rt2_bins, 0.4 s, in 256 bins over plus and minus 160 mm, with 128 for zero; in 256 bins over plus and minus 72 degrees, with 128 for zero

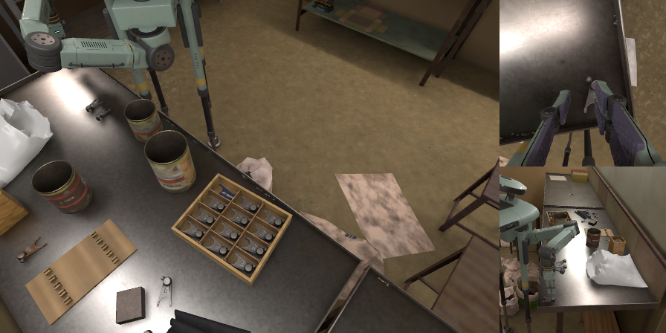R 61 -424 80, 8 -11 -99, -86 -51 -1, 33. Base. Camera 1266 256 840, -57 6 -82, 11 99 -1

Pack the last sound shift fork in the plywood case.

0 114 120 124 128 127 126 185 128 128 128
